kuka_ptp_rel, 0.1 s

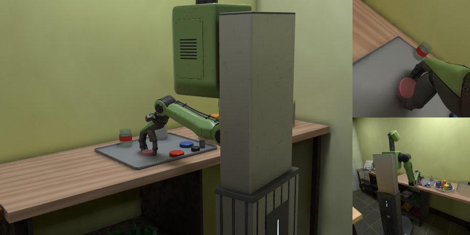R joints 4 9 106 -74 15, 506 -224 21, 0 0 -100, 98 -22 0, 54, tips 15 11 124, 23 80 125, 6 80 125, -10 40 65. Torso joints 796. Base. Camera -630 952 496, 63 -75 -21, -77 -64 -3

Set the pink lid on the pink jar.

PTP_REL {A1 0.13, A2 0.27, A3 0.82, A4 -0.94, A5 0.12}
GRIP(37.9)
SET_thumb({thumb_x 0.2, thumb_y 1.2, thumb_z -0.2})
SET_index({index_x -0.2, index_y -2.2, index_z -0.3})
SET_middle({middle_x 0.0, middle_y -2.3, middle_z -0.2})
SET_ring({ring_x 0.0, ring_y 0.1, ring_z -1.7})
